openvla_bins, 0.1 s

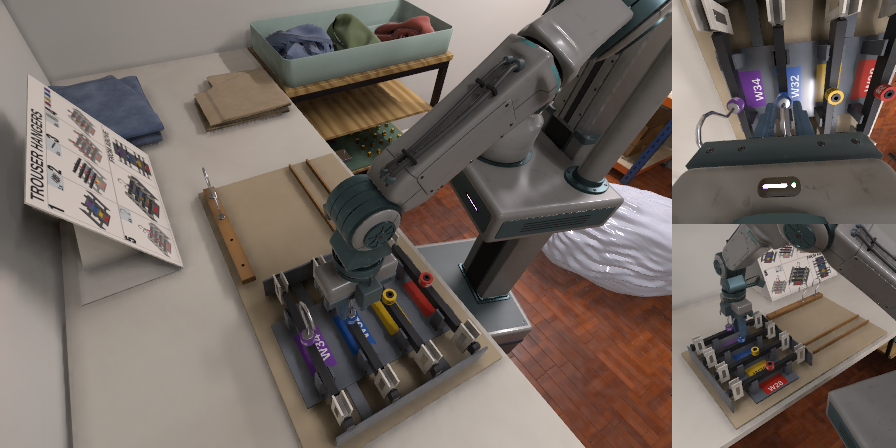R 26 135 589, -3 66 75, 88 -34 33, 26. Base. Camera 647, 4 -66 -75

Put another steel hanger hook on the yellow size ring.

126 125 130 128 128 128 59 128 128 128
